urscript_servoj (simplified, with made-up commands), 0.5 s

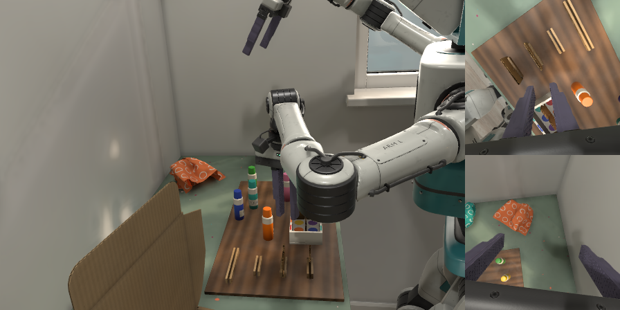R joints 118 26 -83 60 -94 95 -146, 641 -210 441, 50 0 -87, 0 -100 0, 128. L joints 77 56 -72 119 -92 100 -35, 391 233 132, -1 -1 -100, 99 -13 -1, 26. Torso joints 351. Base. Camera 95 1050 631, 43 -82 -37, -90 -44 -7
right: servoj([2.0660, 0.4593, -1.4431, 1.0538, -1.6445, 1.6601, -2.5516])
right: rq_move(0)
left: servoj([1.3468, 0.9705, -1.2535, 2.0794, -1.6068, 1.7459, -0.6154])
left: rq_move(203)
set_torso([0.351])
set_base([0.000, 0.000, 0.0000])

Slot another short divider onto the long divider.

right: servoj([2.0665, 0.4596, -1.4436, 1.0551, -1.6451, 1.6608, -2.5507])
left: servoj([1.2160, 1.1868, -1.2730, 2.0973, -1.6964, 1.6173, -0.3931])
